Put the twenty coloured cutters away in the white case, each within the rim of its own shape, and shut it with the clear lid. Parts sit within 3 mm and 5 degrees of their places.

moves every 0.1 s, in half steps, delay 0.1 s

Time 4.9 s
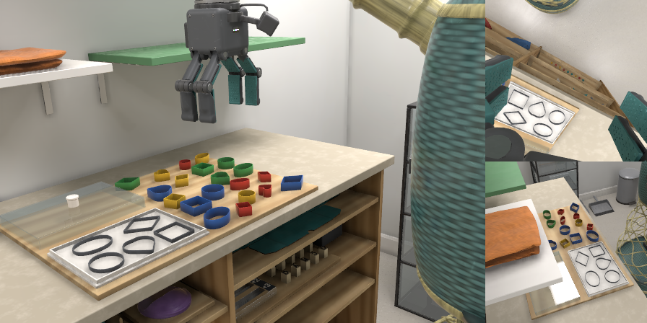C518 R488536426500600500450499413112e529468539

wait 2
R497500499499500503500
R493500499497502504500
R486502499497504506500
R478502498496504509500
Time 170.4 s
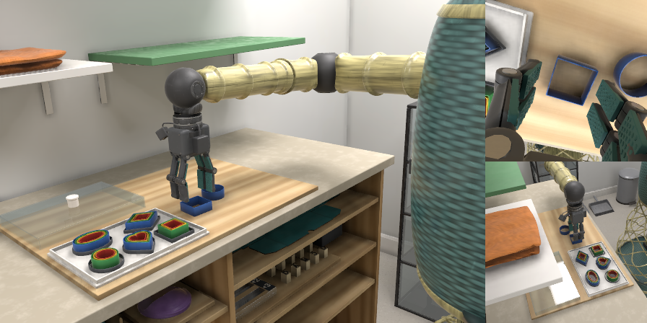C518 R464598511500600500572500570065e552547591

R503502501
hold
hold
R499514498
R499526498
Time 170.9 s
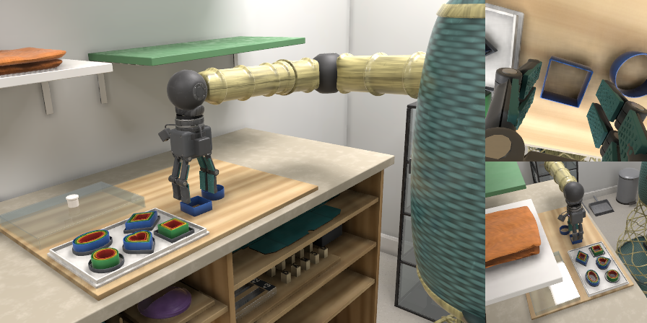C518 R464599512500600500572500569065e554547591

R500530500
R500522500e502518499
R500512500e503512501
hold
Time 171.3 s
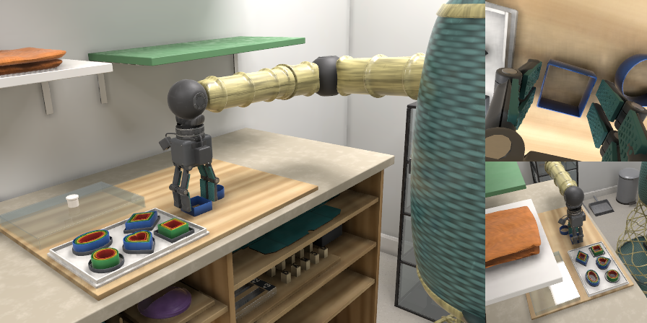C518 R464604511500600500572500569065e554550591

hold
hold
R499500498500500500485
hold
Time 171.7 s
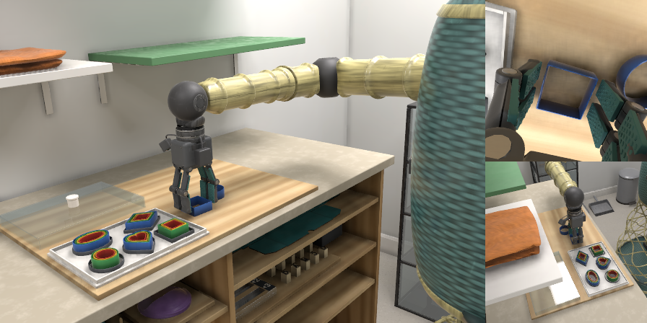C518 R464605511500600500572500569065e554550591

hold
hold
R502486499
R500460500500500500496
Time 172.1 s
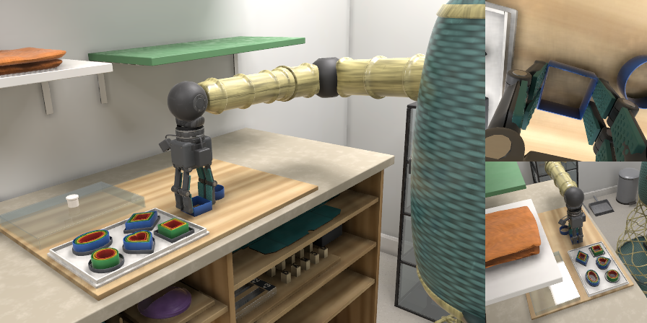C518 R464605511500600500572500569053e554550591

R496446488e487478493
R490454464e474482485
R484472436499498498500e450490466
R476486413500496500500e437498454
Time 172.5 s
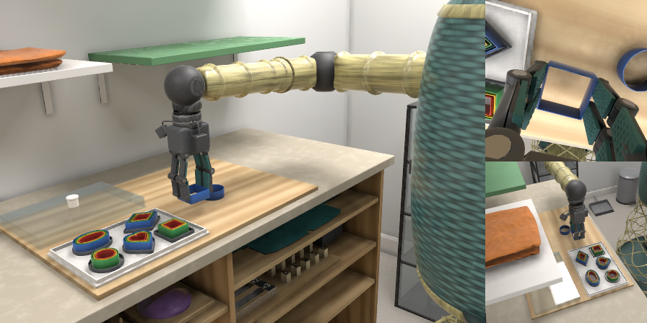C518 R463595507500600500572500569053e551546590

R472496401500496500500e430496446
R474502401500496500500e429502440
R478504412500496500500e438502444
R483510434e458508459
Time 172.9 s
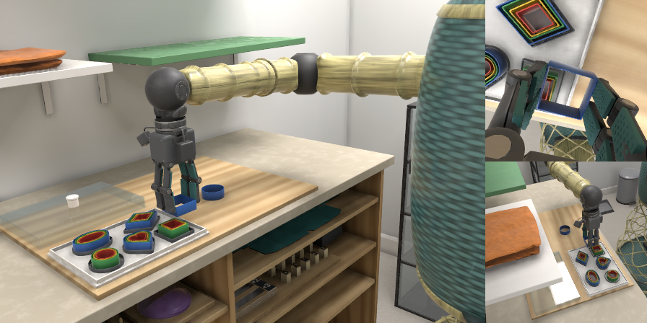C518 R457594486501600500570500571053e536545579

R490510460
R496506484
hold
R500498500
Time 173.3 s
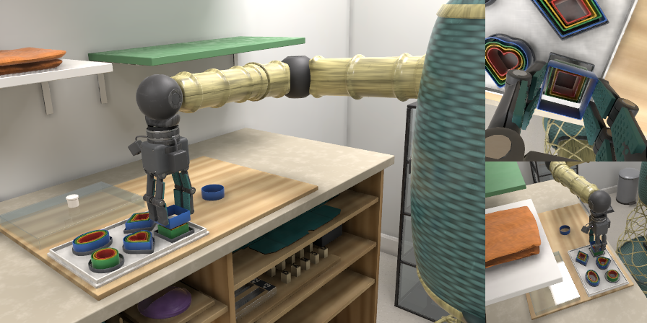C518 R455596479500600500570500572053e530546572

hold
R499500498500498500500
R500504500
R498510501
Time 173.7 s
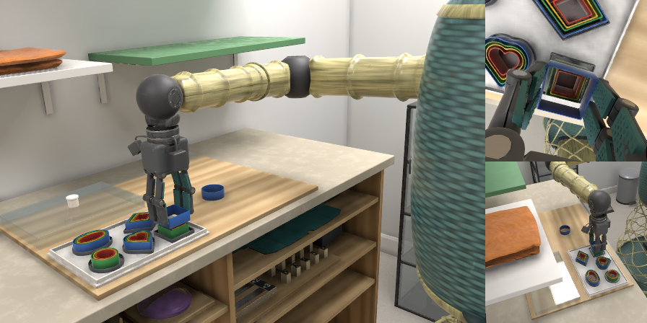C518 R455596479500600500569500572053e530546572

R500516500
R500518500
R503516501e504512503
R503514501e503516501
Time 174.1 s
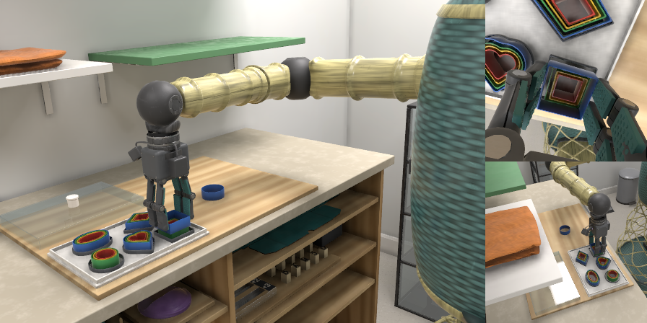C518 R455599479500600500569500572053e530547572

R502516499
R500516500
R500512500
R500506500
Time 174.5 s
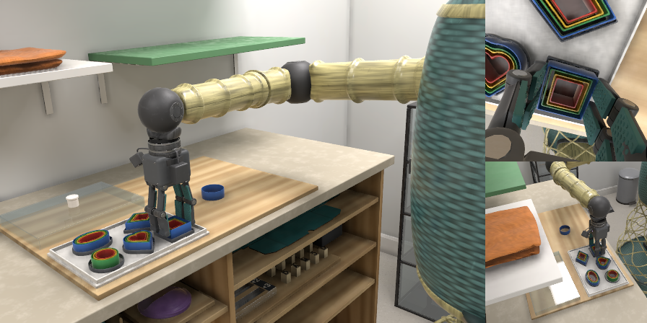C518 R455603479500600500569500572053e530550572

hold
hold
R500500500500500500515
hold
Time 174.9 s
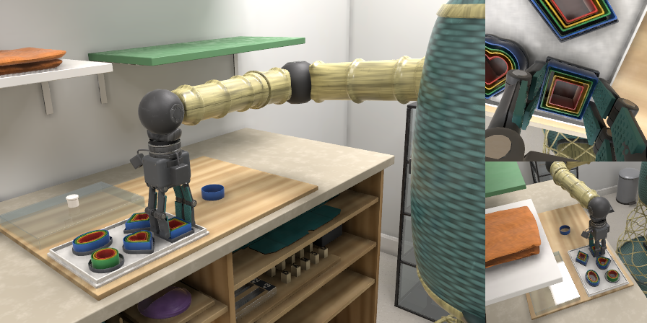C518 R455603479500600500569500572053e531550572

hold
hold
R499486498
R499464498e497484499
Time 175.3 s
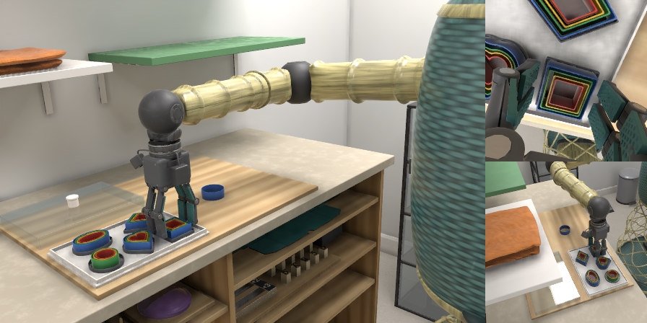C518 R455603479500600500569500572068e531550572

R504458512e507484510
R513472534e521484523
R520484559e543492543
R526492582500502500500e558496553
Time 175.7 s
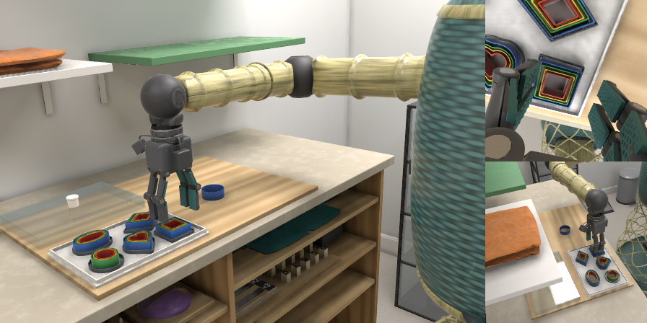C518 R457596484500600500569500572068e533547575

R530498595e571500560
R531500597500502500500e575498560
R532502598e574500553
R531500597e574500549
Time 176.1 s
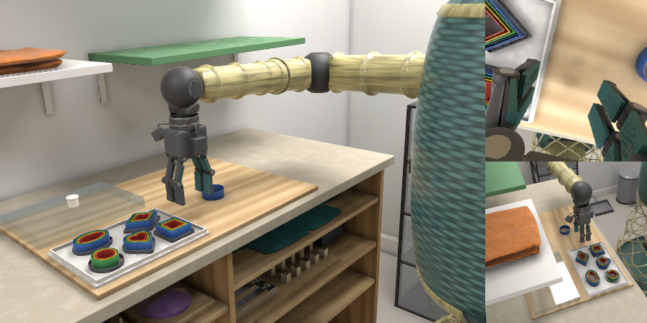C518 R464596504500600500570500571068e547546587

R532500598500502500500e577498547
R531500597e575498542
R528508587502502499500e566500535
R521516564502502499500e549504524
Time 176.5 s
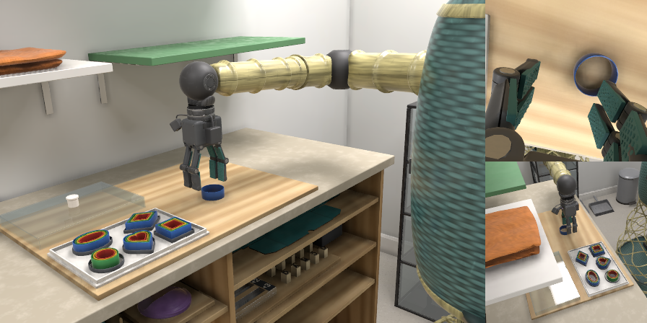C518 R471596525499600500571501571068e564546597

R513520536
hold
hold
hold
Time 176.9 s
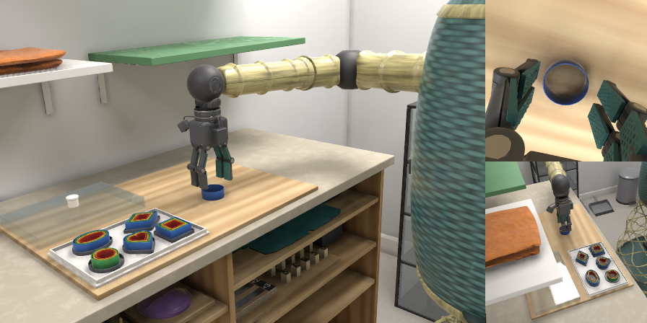C518 R473599532500600500571500570068e571547601

R500514500
R500528500
R499530498
R499522498e499514498
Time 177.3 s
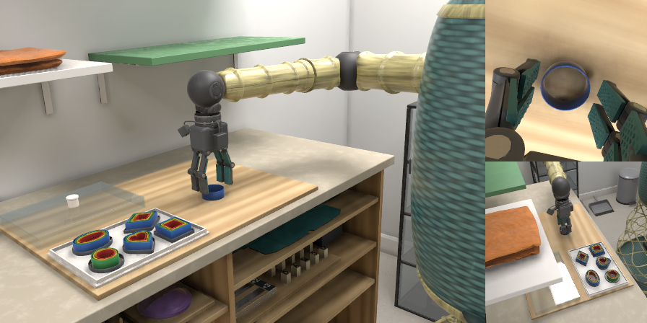C518 R473603532500600500571500570068e571548601

R500512500
R500504500
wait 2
R499500498500500500485
hold
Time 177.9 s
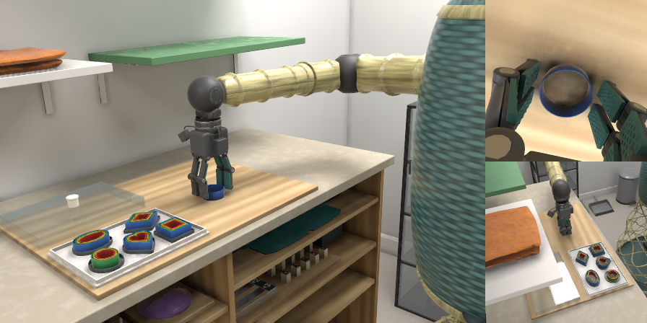C518 R473605532500600500571500570068e571550601

hold
R502498499
R502484499
R500460500500500500496
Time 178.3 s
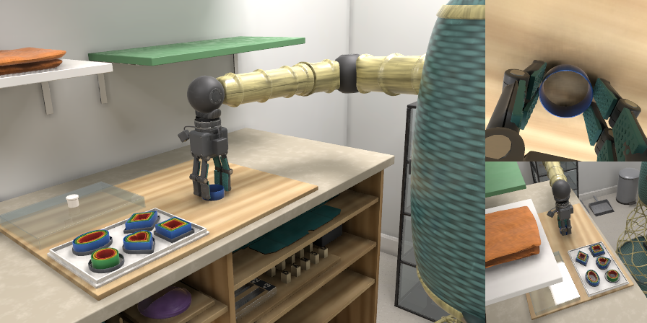C518 R473605532500600500571500570056e571550601

R493448488e489480497
R482454467e467488486
R468470440e442492472
R455488420e421496458
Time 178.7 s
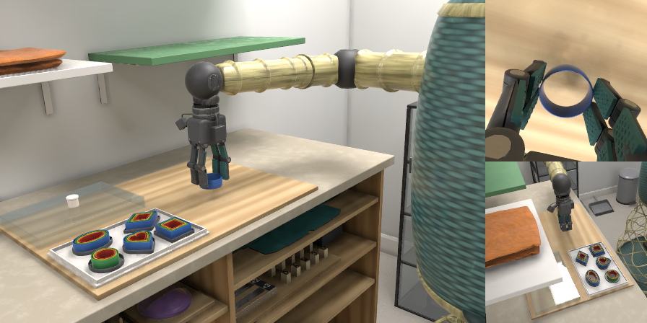C518 R471596529500600500571500570056e568546599

R449496405e412494450
R450500402e414500446
R449498405e417500442
R449500405e420504439
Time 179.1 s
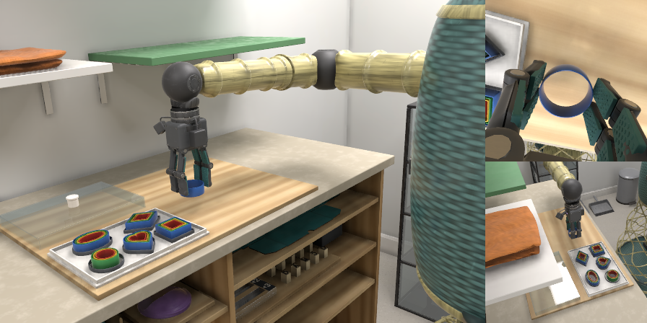C518 R461594510500600500571499570056e550545589

R449500405e422504435
R449500405e426498433
R450500402e428500430
R449500405e431500426
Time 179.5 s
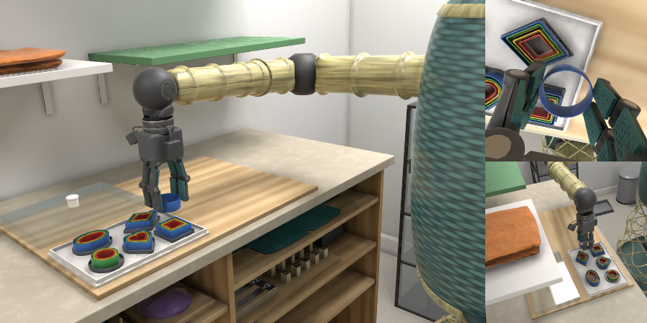C518 R450594489501600500571499570056e533545575

R448500403e433498422
R448500403e436496419
R448498403e442498418
R449498405e446498416
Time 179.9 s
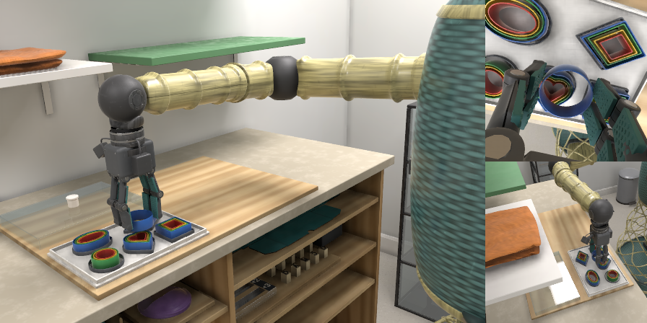C518 R439594469501600500571499570056e518545558

R456502417e455498424
R466510437e469508442
R480508463
R492506486
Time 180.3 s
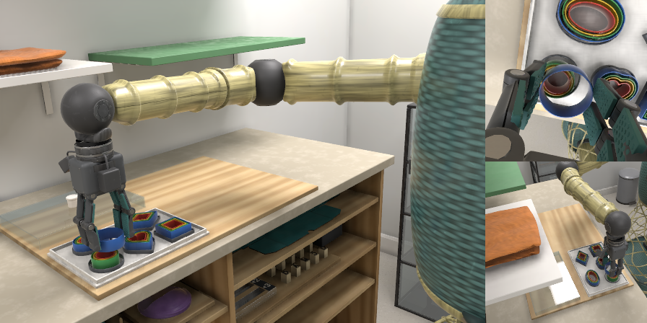C518 R429595451501600500571499570056e508545541

hold
R501500502
hold
hold
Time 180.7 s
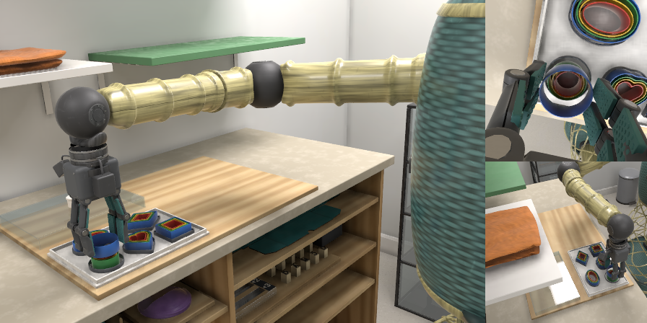C518 R428596449500600500571500570056e507545540

R500504500
R499510503
R499516503
R500518500
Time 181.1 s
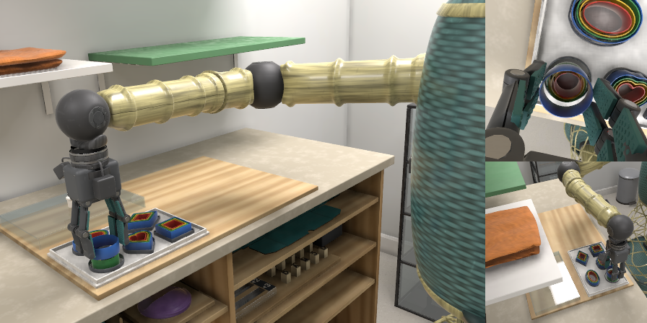C518 R428597449500600500571500570056e507545540

R500516500
R500514500
R501514502e500512500
R501514502e500514500
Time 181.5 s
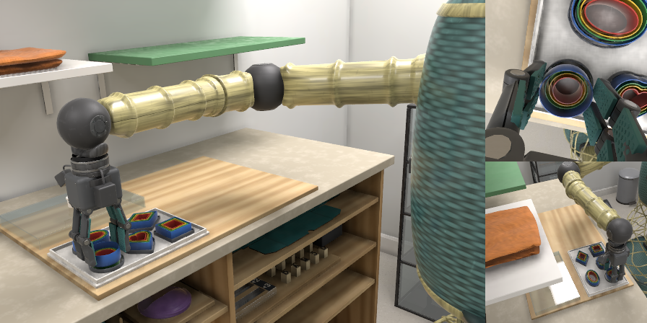C518 R428601450500600500571500570056e507547540

R500512500e504512503
R500508500
hold
R502504499
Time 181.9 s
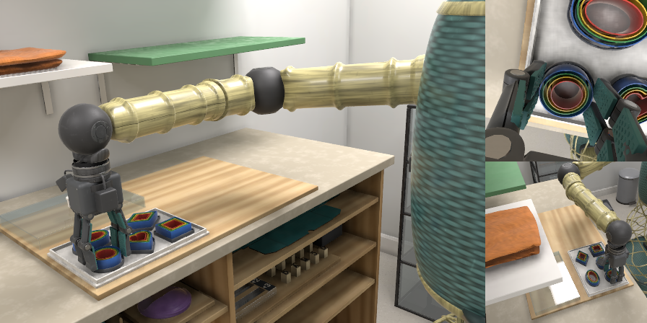C518 R428603450500600500571500570056e507549540

hold
hold
R500500500500500500510
R500500500500500500505
hold
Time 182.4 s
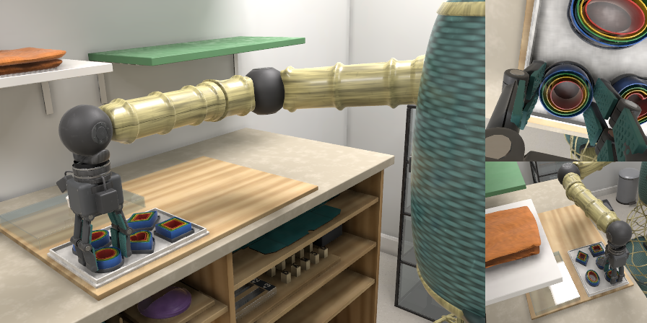C518 R428604450500600500571500570062e507549540

hold
R500486500
R500464500
R494454510501498502500e501476506
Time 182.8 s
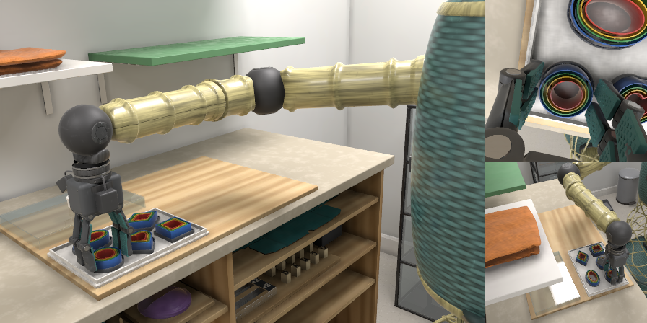C518 R428603450500600500571500570061e507548540

R480460531504496507500e505478513
R467476556507494512500e511476524
R453486577511490517500e518476533
R447492587513488520500e518480538
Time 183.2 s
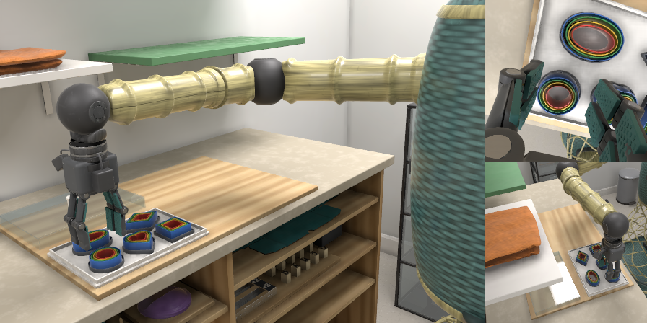C518 R424595456495600503569502572061e508543543

R446494590514488522500
R446492590516488521500e522480536
R445486593516488521500e520484533
R446484590516488521500e522484533
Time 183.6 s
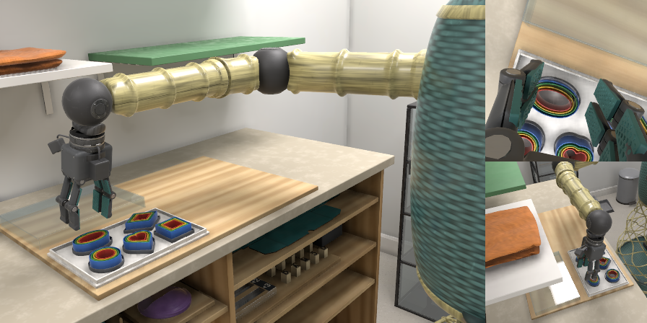C518 R413593476480597512562504578061e513538550

R446478590516490521500e521478530
R445480593518490520500e520486528
R445486593518488520500e519486526
R453500577516490517500e516498521
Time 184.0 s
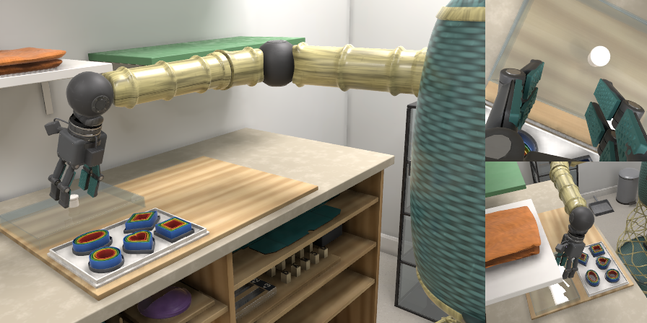C518 R401588496465591521555503583061e517535556

R464500560512494514500e510504515
R476496536507496510500
R493502513
hold
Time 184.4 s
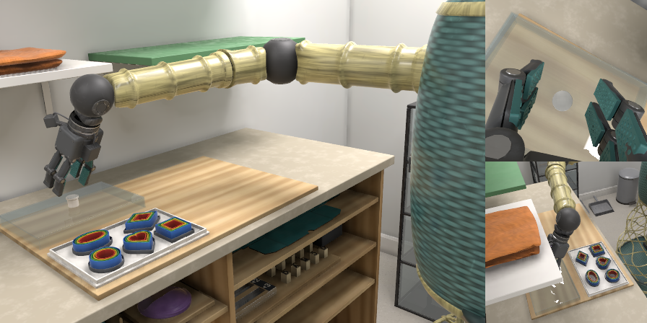C518 R393588509455585526550500586061e519534560

hold
hold
R497514499500500500481
R496528502
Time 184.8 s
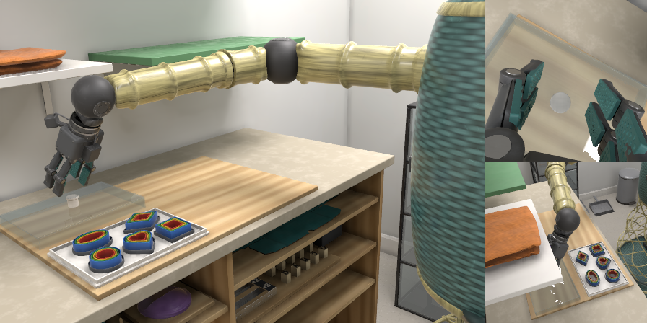C518 R393588509454585526550500587061e519534560

R496532502
R500524500e500514500
R502512499e499514503
hold
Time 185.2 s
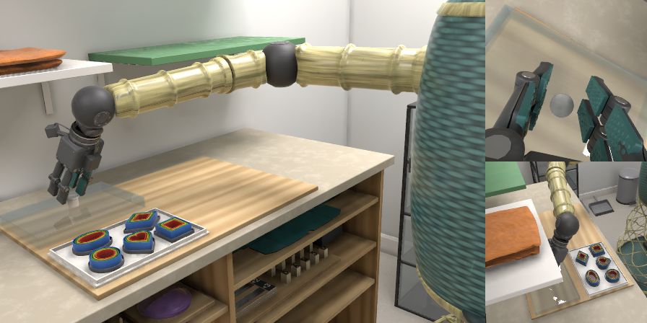C518 R392594510454585526550500587042e519536560

hold
hold
R499500498500500500479
hold
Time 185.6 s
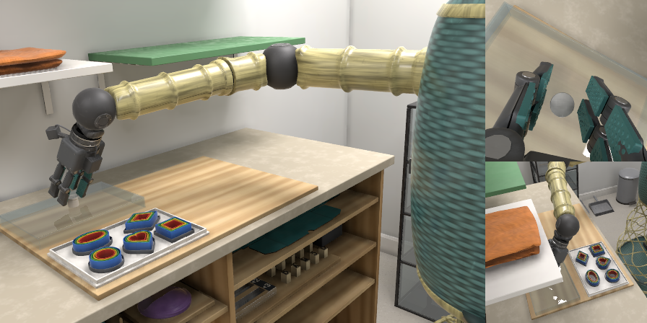C518 R392595510454585526550500587042e519537560

hold
hold
hold
R502500499500500500492
R502494499
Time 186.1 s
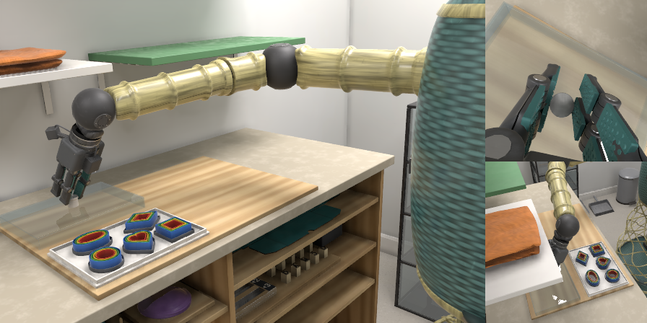C518 R392595510454585526550500587027e519537560

R500474500
R504450498e501478502
R518450483
R537468467
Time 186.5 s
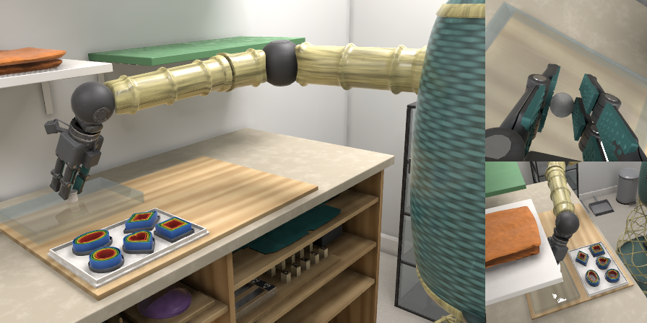C518 R392590510454585526550500587027e519535560

R556488447e506486508
R571494437e507496510
R577498432500502500500e506498508
R577496432e500492500
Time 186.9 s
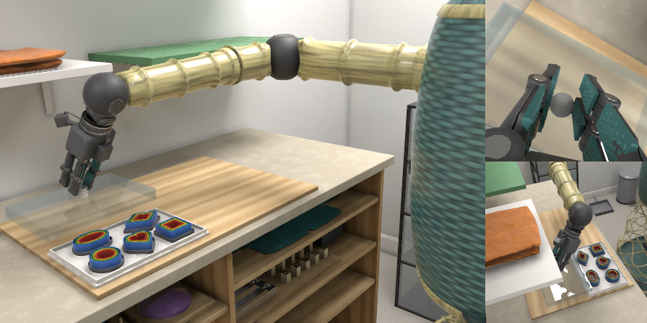C518 R403586499454585527550500587027e521532562

R578500429e499494498
R578498429499502498500e497490495
R579500428e492494489
R574500431501502497500e487500484
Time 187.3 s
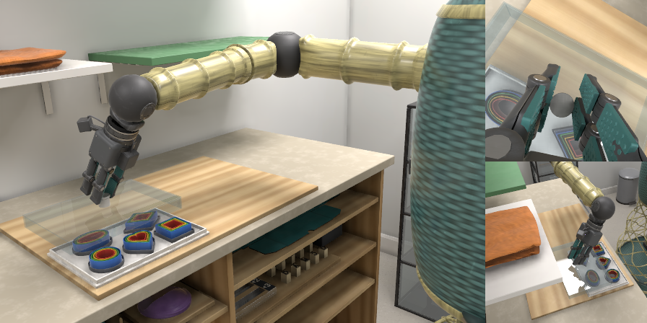C518 R420586485454585527551501586027e521530562

R558500444e490498485
R541506462e492502489
R522516481
R508522494
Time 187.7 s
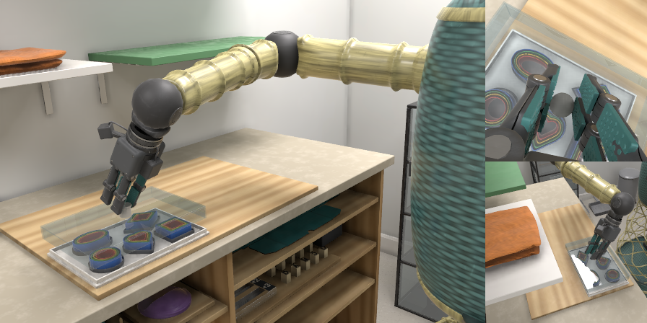C518 R433586473455585528552500585027e520530560

R501524497
hold
hold
R502496499
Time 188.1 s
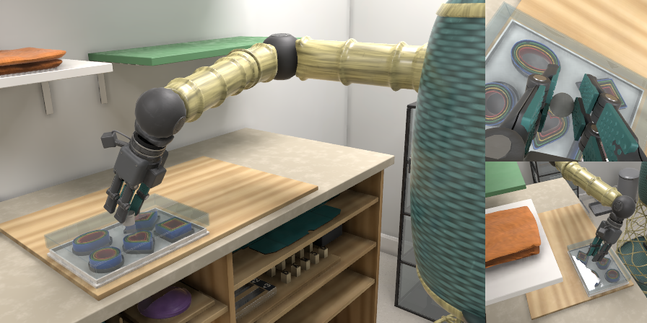C518 R433590472455585528552500585027e519531559

hold
R498502501500502500500
R496504500
R497504499
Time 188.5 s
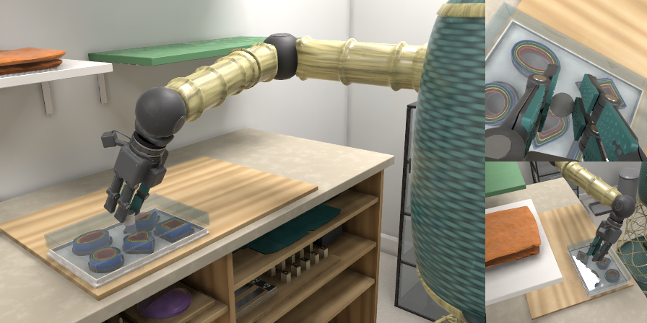C518 R433590472455585528553500585027e519531559

R500504500
R502508499e502510504
R502510499e501512502
R502512499e501508502
